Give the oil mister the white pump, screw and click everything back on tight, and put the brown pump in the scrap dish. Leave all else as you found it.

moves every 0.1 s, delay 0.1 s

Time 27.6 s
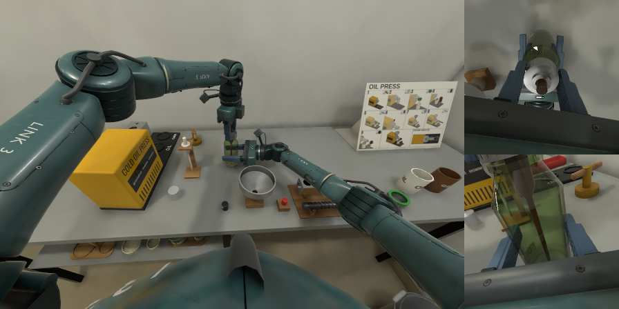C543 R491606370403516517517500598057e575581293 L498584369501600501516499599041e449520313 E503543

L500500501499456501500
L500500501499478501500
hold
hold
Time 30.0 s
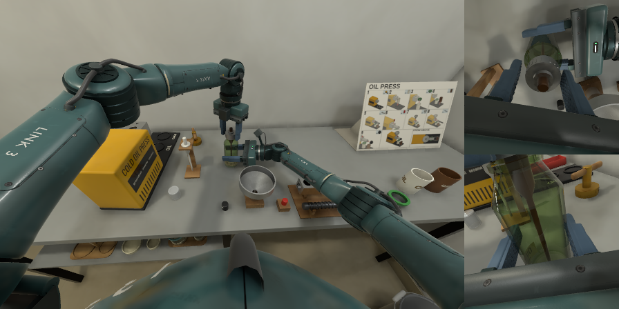C543 R491606370403516517517500598057e575581293 L498584369499600500569501427053e448525314 E503543

L500501501500557499500
L500501501499556500500
L501501501499556500500
L501501501499556500500
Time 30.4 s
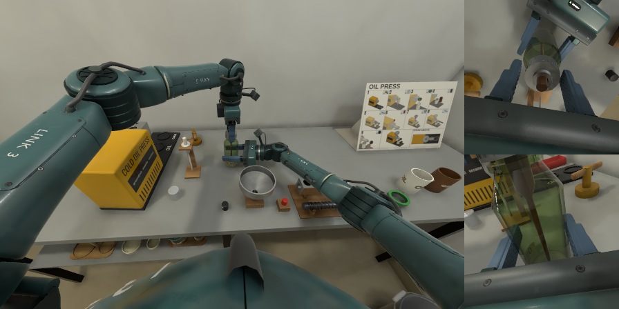C543 R491606370403516517517500598057e575581293 L498584369500600500492500400053e447527314 E503543

L500501501500557500500
L500501501500557500500
L500501501499556500500
L500501501499556500500
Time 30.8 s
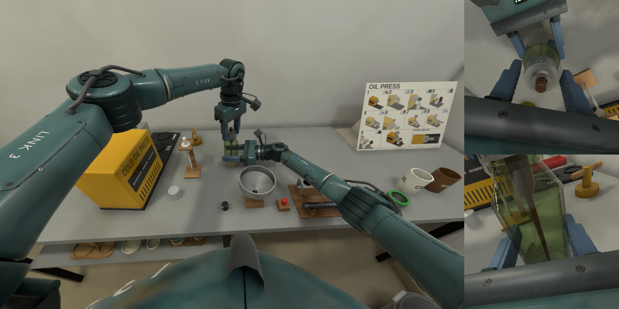C543 R491606370403516517517500598057e575581293 L498584369500600501420500439053e447528315 E503543

L501501501499556500500
L500501501499556500500
L500501501499556500500
L500501501499544499500
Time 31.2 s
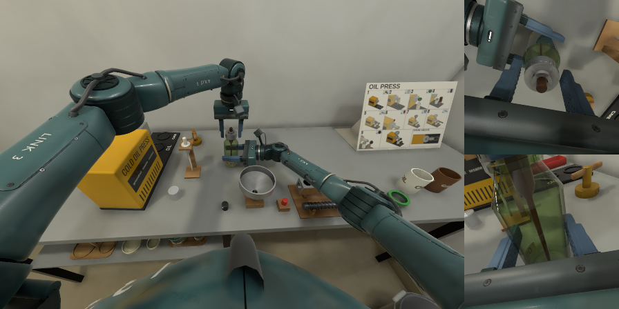C543 R491606370403516517517500598057e575581293 L498584369499600500402499518053e447529315 E503543

L500501501500522499500
L500501501500506500500
hold
hold
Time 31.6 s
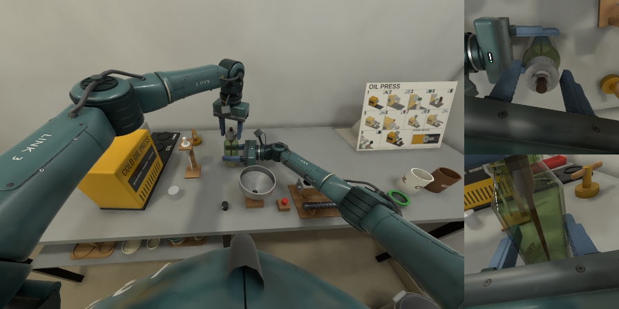C543 R491606370403516517517500598057e575581293 L498584369500600500407500537053e447530315 E503543

L500501501500499500460
L500501501500500500460
L500501502500500500460
L500501502500500500460
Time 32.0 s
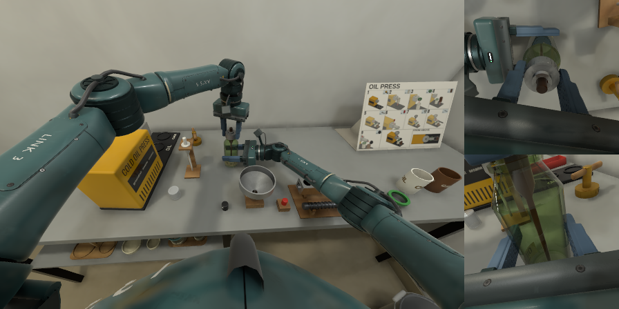C543 R491606370403516517517500598057e575581293 L498584369500600500407500537041e447530315 E503543

L500501501500500500490
L500501501500500500490
L500500501500487500490
L500500501500465500500e502494500
L500500501500450500500
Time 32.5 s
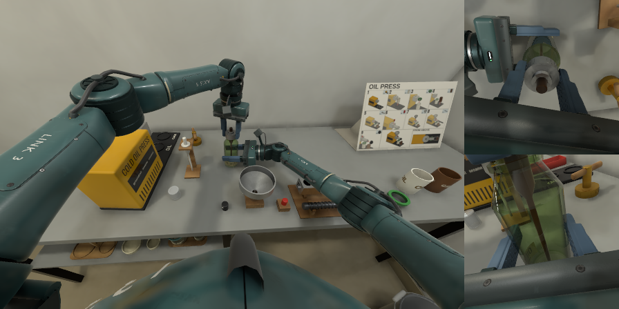C543 R491606370403516517517500599057e575581293 L498584369500600500403500524041e447529315 E503543

L500500502500445500500
L500500502500443501500
L500500501501443501500
L500500501501444501500
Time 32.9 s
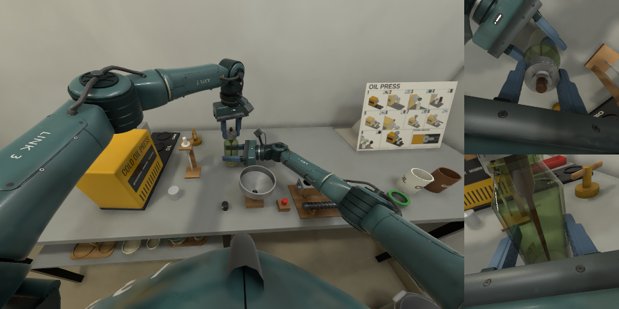C543 R491606370403516517517500599057e575581293 L498584369500600500416500445041e447528314 E503543

L500500501500444501500
L500500501500443501500
L500500501500443501500
L500500501500444501500
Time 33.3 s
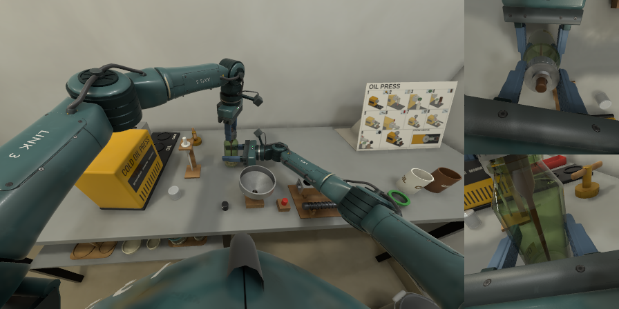C543 R491606370403516517517500599057e575581293 L498584369500600500485500401041e447527314 E503543

L500500501500444501500
L500500501501444501500
L500500501501443501500e502493499
L500500502501443501500
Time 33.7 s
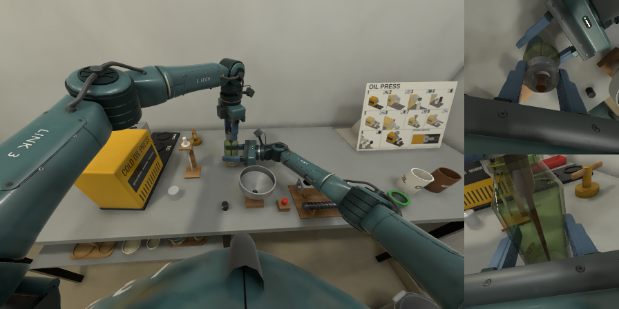C543 R491606370403516517517500599057e575581293 L498584369500600500563500422041e448525314 E503543

L500500502501444501500
L500500501501444501500
L500500501501444501500
L500500501500444501500
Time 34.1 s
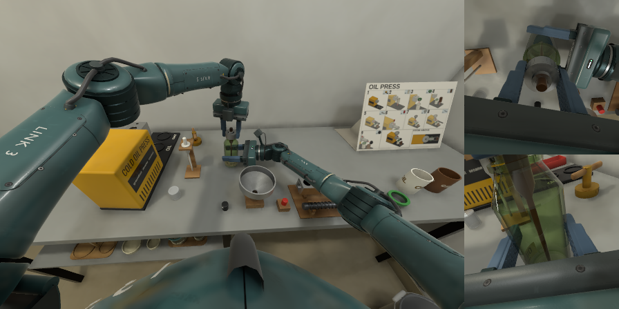C543 R491606370403516517517500598057e575581293 L498584369501600500600499495041e448524314 E503543

L500500501500443501500
L500500501500443501500
L500500501500444501500e506493499
L500500501500444501500
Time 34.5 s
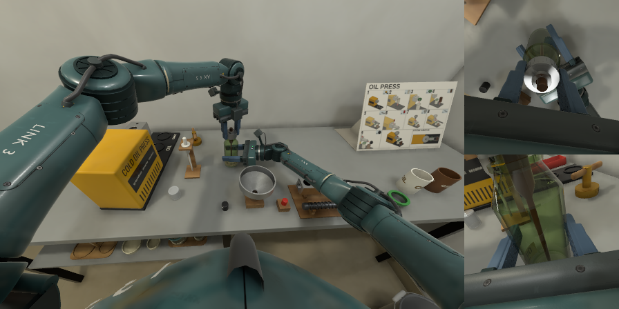C543 R491606370403516517517500598057e575581293 L498584369501600500570499571041e448522313 E503543

L500500501500443501500
L500500501500443501500
L500500501500444501500
L500500501499456501500
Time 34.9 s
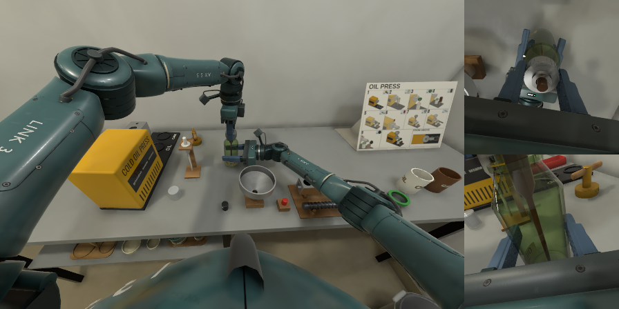C543 R491606370403516517517500598057e575581293 L498584369500600501494499600041e449519313 E503543

L500501501499478501500
hold
hold
L500501501500500500512
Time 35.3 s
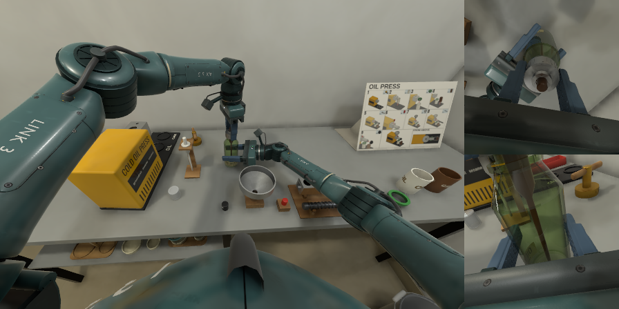C543 R491606370403516517517500598057e575581294 L498584369500600500465500594041e450519313 E503543

hold
hold
hold
L500501501499504500500
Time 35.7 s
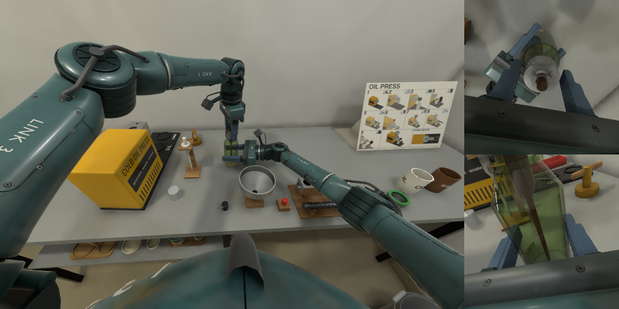C543 R491606370403516517517500598057e575581293 L498584369500600501465499594053e450519312 E503543

L500501501499524500500
L500501501500544500500
L499501501500554500500
L500501501499556500500
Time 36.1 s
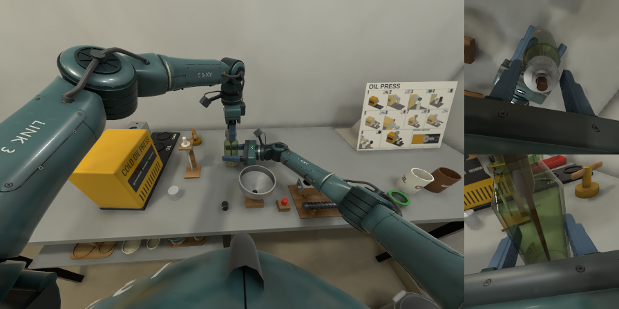C543 R491606370403516517517500598057e575581293 L498583369500600501508499600053e449520313 E503543

L500501501499556500500
L500501501499557500500
L500501501500557500500
L500501501500556499500
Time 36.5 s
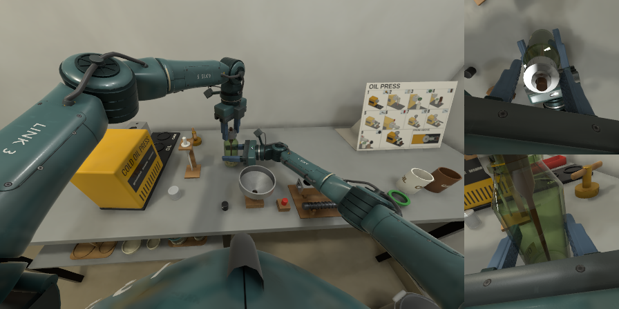C543 R491606370403516517517500598057e575581293 L498584369500600500580500560053e449523313 E503543

L500501501499556500500
L500501501499556500500
L501501501499556500500
L500501501500556499500e499500501
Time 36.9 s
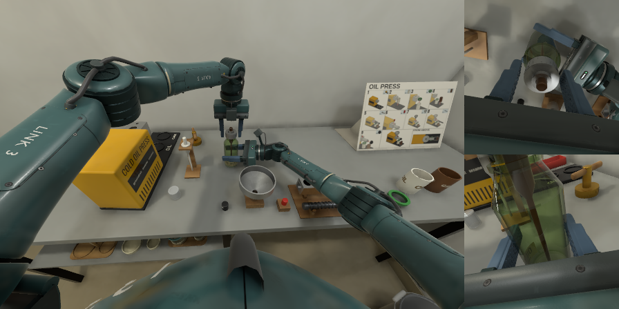C543 R491606370403516517517500598057e575581293 L498584369500600500598500481053e448525314 E503543

L500501501500557499500
L499500501500557500500
L500501501499556500500
L500501501499556500500
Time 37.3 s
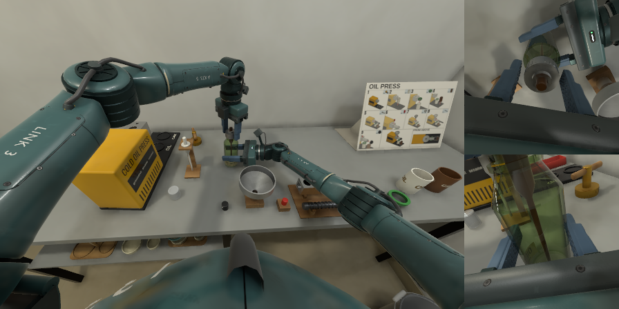C543 R491606370403516517517500598057e575581293 L498583369500600501552501414053e447525314 E503543

L500501501499556500500
L500501501500557500500
L500501501499557499500
L500501501499556500500
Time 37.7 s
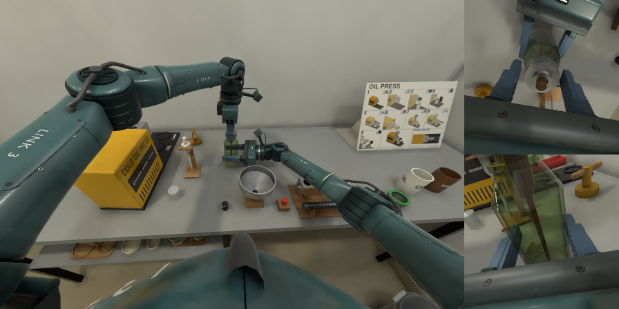C543 R491606370403516517517500598057e575581293 L498583369500600501471501404053e447527314 E503543

L500501501499556500500
L501501501500556500500
L500501501500556500500
L500501501499556500500
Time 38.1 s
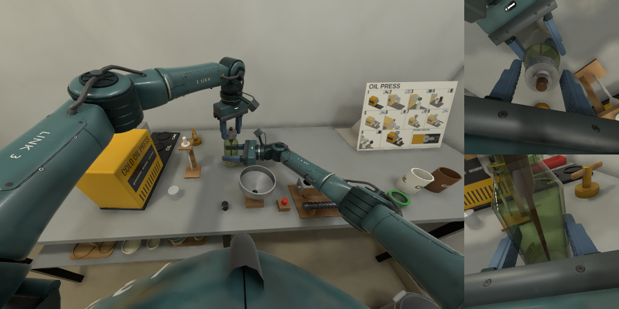C543 R491606370403516517517500598057e575581293 L498583369500600501410500457053e447528315 E503543

L500501501499557500500
L500501501499553500500
L500501501499533500500
L500501501500512500500
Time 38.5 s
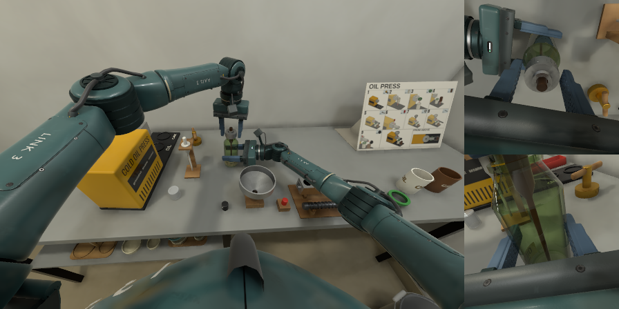C543 R491606370403516517517500598057e575581293 L498583369500600500406499533053e447529315 E503543

hold
hold
L500501501500500500460
L500501501500500500460
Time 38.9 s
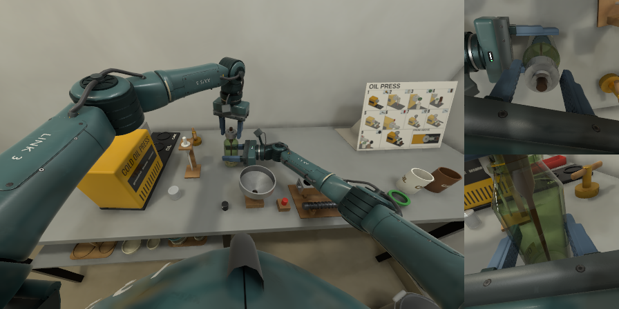C543 R491606370403516517517500598057e575581293 L498583369500600501407499537053e447529315 E503543

L500501501499500500460
L500501501499499500460
L500501501500496500490
L500500501500477500490e500495499
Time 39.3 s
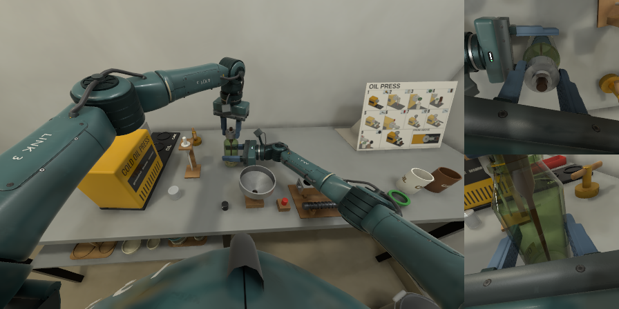C543 R491606370403516517517500598057e575581293 L498583369499600500407499536041e447529315 E503543

L500500501500456500490
L500500501500446500500
L500500501501444500500
L500500501501443500500
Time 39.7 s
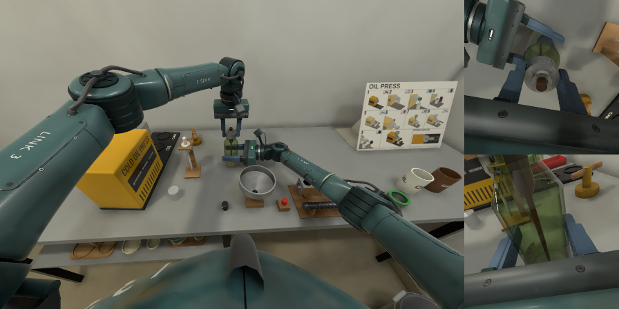C543 R491606370403516517517500599057e575581293 L498583369500600500403500474041e447528314 E503543

L500500501500443500500
L500500501500444501500
L500500501501444501500
L500500501501443501500
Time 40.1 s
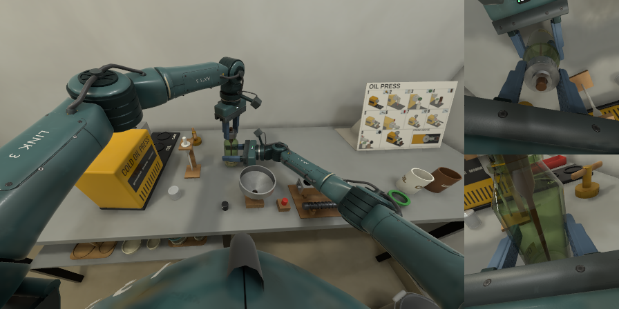C543 R491606370403516517517500599057e575581293 L498583369500600500455500411041e447527314 E503543

L500500501500443500500
L500500501501444500500
L500500501501444501500e502493499
L500499502500443501500
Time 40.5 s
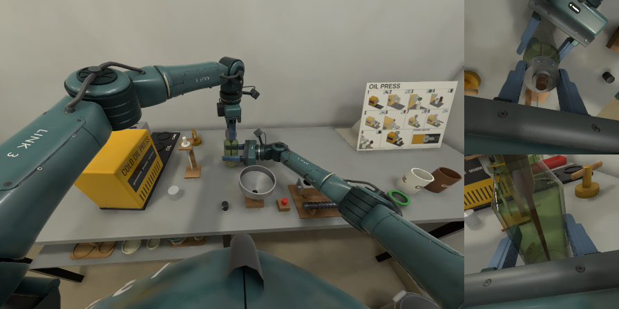C543 R491606370403516517517500599057e575581293 L498583369500600500536500407041e447525314 E503543

L500499502501443501500
L500499501501444501500
L500499502501444501500
L500499502501444501500
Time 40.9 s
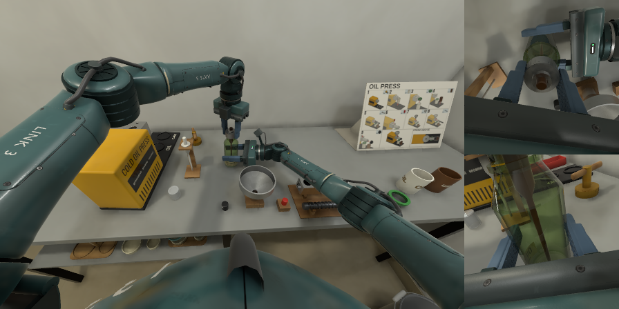C543 R491606370403516517517500598057e575581293 L498583369501600500593499464041e448524314 E503543

L500499502501443501500
L500499501500443501500
L500499501500444501500
L500499501500444502500e505492497
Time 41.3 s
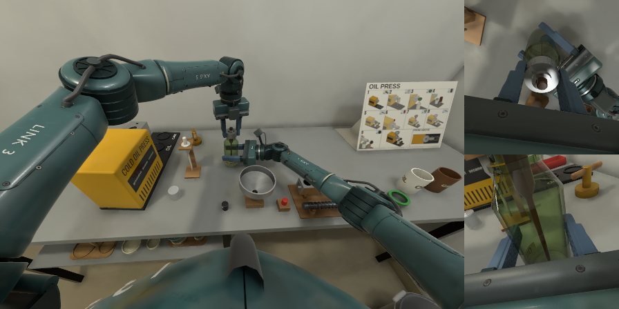C543 R491606370403516517517500598057e575581293 L498583369501600500589499546041e448523313 E503543

L500499501500443502500
L500499501500443501500
L499499501500444501500
L500499501500444501500
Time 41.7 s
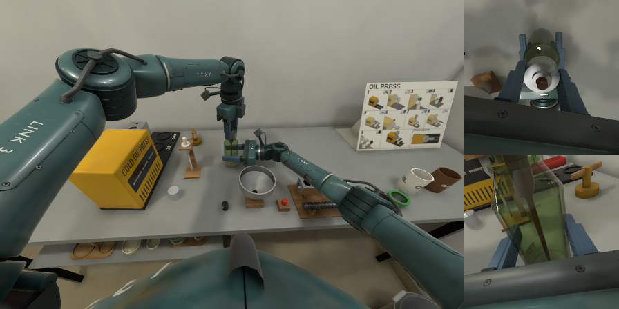C543 R491606370403516517517500598057e575581293 L498583369501600501525499597041e449520313 E503543

L500500501500447501500
L500501501500467500500
hold
L499501501499498500500
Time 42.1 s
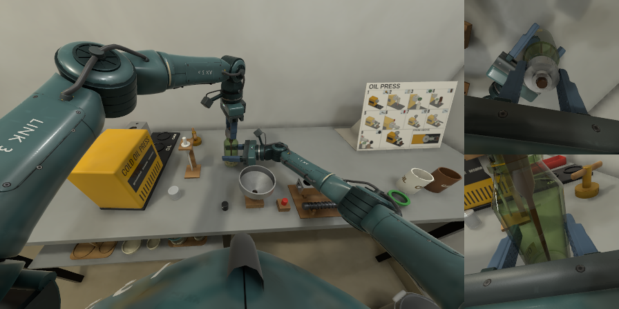C543 R491606370403516517517500598057e575581293 L498582369500600501466499594041e450519312 E503543

hold
hold
L500492501
L500482500
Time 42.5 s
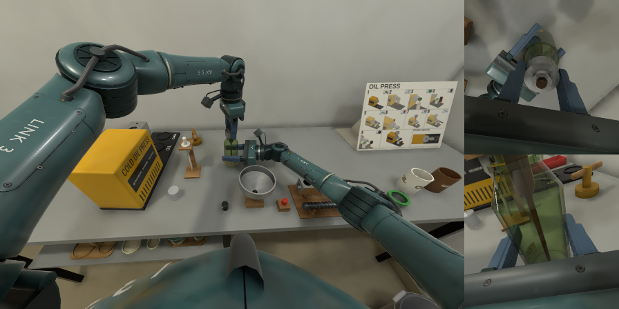C543 R491606370403516517517500598057e575581293 L498582369500600500465500594041e450518312 E503543

L500475500
L499475498500501500500
L495482490500505500500
L490493480500508500500
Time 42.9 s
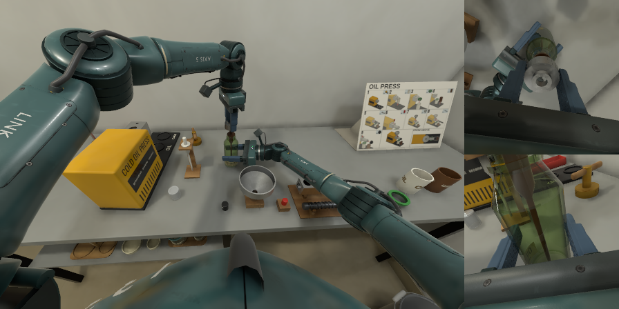C543 R491606370403516517517500598057e575581293 L498572368500600500467499594041e448513311 E503543

L484506469499512500500
L481516461499516500500e459485492
L481524459499517500500
L482529460499517500500
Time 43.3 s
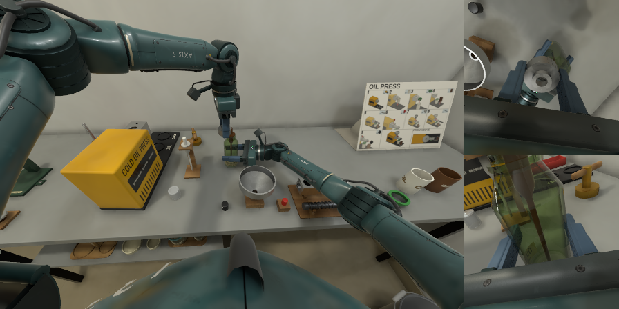C543 R491606370403516517517500599057e575581293 L491575353500600501486499599041e431507308 E503543

L482534463499518500500
L483535464499518500500
L483536465499517500500
L483537465500517500500
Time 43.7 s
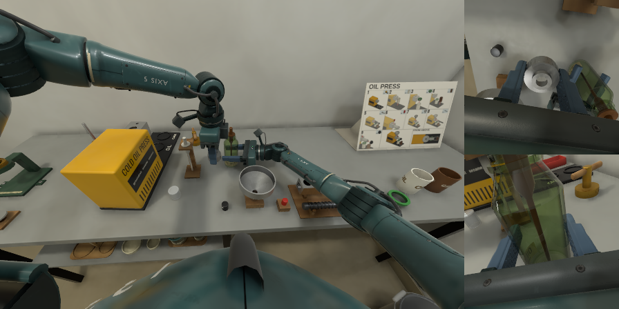C543 R491606370403516517517500599057e575581293 L483589337500600500512500599041e420509306 E503543

L484537465500517500500
L484537466499516500500
L486536470499514500500
L488535474499512500500
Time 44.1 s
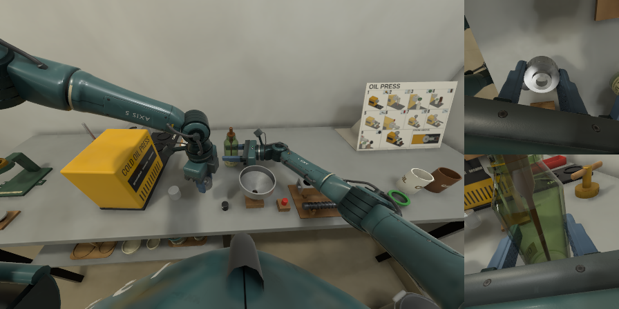C543 R491606370403516517517500599057e575581293 L476605321500600500536500593041e413514305 E503543

L492530484500508500500e493524504
L496526493500504500500e491528504
L499522499e496527504
L500518501e499519503
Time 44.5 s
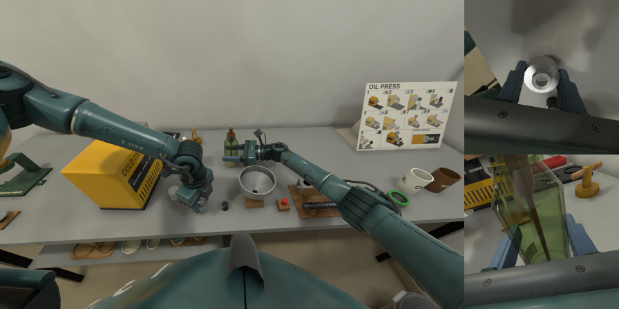C543 R491606370403516517517500599057e575581293 L474618315500600500545500589041e411525307 E503543

L500511501
hold
hold
L500503501500500500519
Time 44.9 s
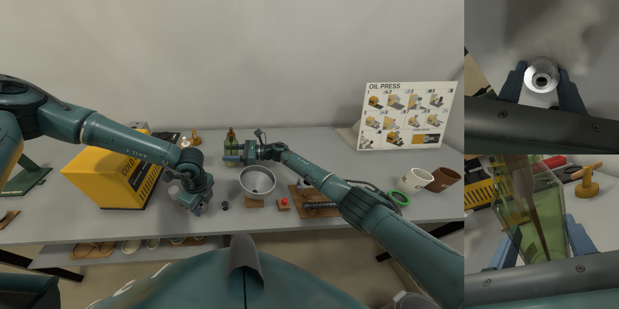C543 R491606370403516517517500598057e575581294 L474621315500600500545500589041e411527308 E503543

hold
L500502501
hold
hold
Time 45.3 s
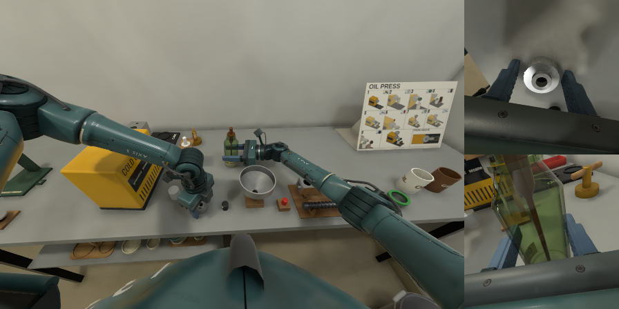C543 R491606370403516517517500598057e575581293 L474621315500600500545500589060e410527307 E503543

hold
L499495500
L499483500
L502470504502503500500
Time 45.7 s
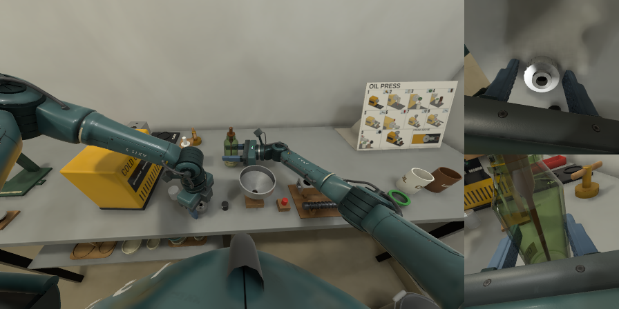C543 R491606370403516517517500598057e575581293 L473618315500600500545500589060e410525307 E503543

L506464510504507499500
L511462521508514499500
L517464532514523499500
L521465540518529501500e511479499
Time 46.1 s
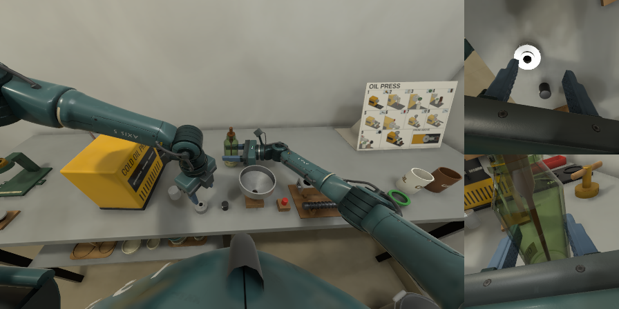C543 R491606370403516517517500598057e575581294 L478602323503599513563488577060e409517305 E503543

L522465543520530503500e514479499
L522464543521530506500e518481500
L522465542521529509500e518482500
L522464542521528512500e521481500
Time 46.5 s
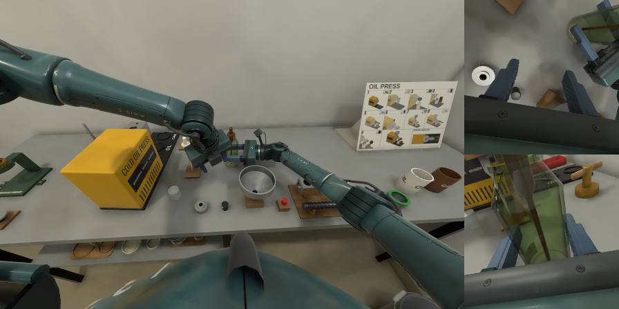C543 R491606370403516517517500598057e575581293 L487586341506591540591478536060e416509304 E503543

L522464542521526514500e523482499
L520469541519523515500e523486500
L517478539517519515500e523492502
L512491535512514511500e519499504
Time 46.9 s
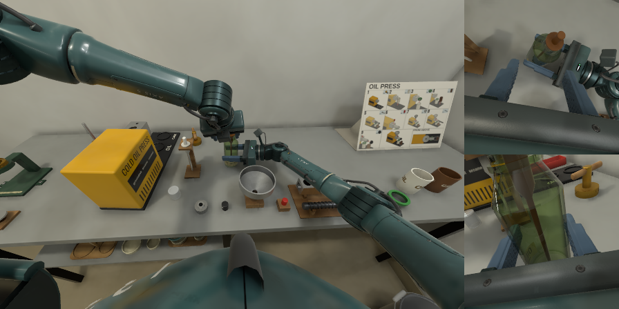C543 R491606370403516517517500598057e575581293 L496573359506578563600494498060e427503305 E503543

L507507528506507506500
L503516521502502502500
L501518517
L501514512
